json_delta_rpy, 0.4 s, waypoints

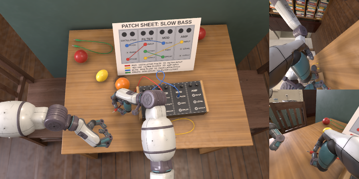R 782 44 39, -44 22 -87, 45 89 0, 0, tips 25 43 133, 27 67 136, 9 56 78. L 658 21 104, 63 -43 -64, 57 82 0, 12, tips 24 -35 133, 26 -81 135, 9 -55 93. Base. Camera 535 -169 1154, 32 15 -94, 42 -91 0

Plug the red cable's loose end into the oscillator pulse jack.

{"right": {"position": {"x": 4.5, "y": 8.8, "z": 27.6}, "rotation": {"roll": 0.2, "pitch": 0.7, "yaw": 0.6}, "thumb": {"thumb_x": 1.1, "thumb_y": 10.3, "thumb_z": -5.3}, "index": {"index_x": 2.0, "index_y": -10.7, "index_z": -6.3}, "middle": {"middle_x": 0.0, "middle_y": 0.4, "middle_z": 0.7}}, "left": {"position": {"x": 0.4, "y": 0.2, "z": 0.2}, "rotation": {"roll": -0.3, "pitch": 0.0, "yaw": 0.1}, "thumb": {"thumb_x": 0.1, "thumb_y": 0.0, "thumb_z": 0.1}, "index": {"index_x": -0.1, "index_y": 0.1, "index_z": 0.0}, "middle": {"middle_x": 0.0, "middle_y": 0.0, "middle_z": 0.1}}, "base": {"forward": 0.0, "left": 0.1, "turn_left": 0.0}}
